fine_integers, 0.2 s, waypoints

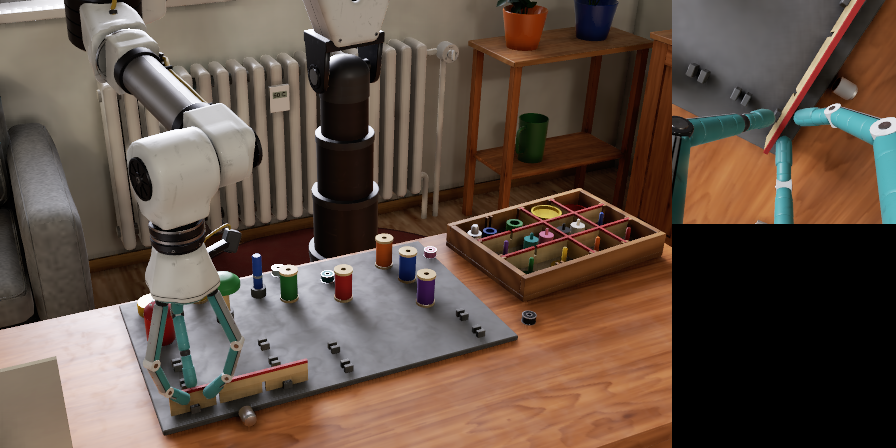R 607 -576 881, 0 0 -100, 99 -12 0, 20, tips 0 -16 199, 14 9 199, -14 8 199. Base. Camera 1405 -830 1534, -77 44 -46, 50 87 -1
60740,-57601,88138,-23508,-20762,5,1989,0,-1601,19942,1439,877,19911,-1402,807,19912,0,0,0

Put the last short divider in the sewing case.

60698,-57622,87791,-23556,-20819,12,1973,0,-1596,19945,1409,870,19903,-1413,804,19906,20,29,-1
